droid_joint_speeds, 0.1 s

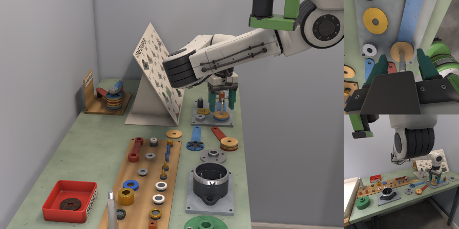R joints -19 68 99 106 -67 -87 -38, 639 -252 920, 0 0 -100, -78 -62 0, 64. Torso joints 514. Base. Camera 261 1188 1603, 33 -84 -44, -93 -37 0

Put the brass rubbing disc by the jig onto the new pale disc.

[0.04, 0.30, -0.18, 0.16, -0.34, -0.12, -0.13, 0.32, -0.002, 0.000, 0.000, 0.00]
